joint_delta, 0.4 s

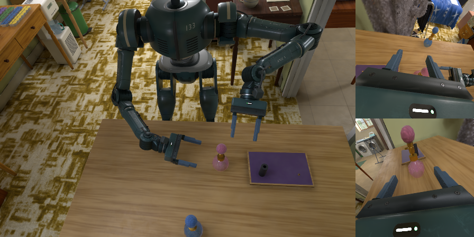R joints 40 13 -44 72 -76 48 -72, 540 80 80, 16 97 -21, 99 -16 0, 96. L joints 99 66 -95 117 51 -51 -124, 568 248 259, 83 -17 -54, -19 -98 1, 62. Torso joints 363. Base. Camera 1007 136 956, -59 -13 -80, -7 99 -11

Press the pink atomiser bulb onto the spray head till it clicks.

done
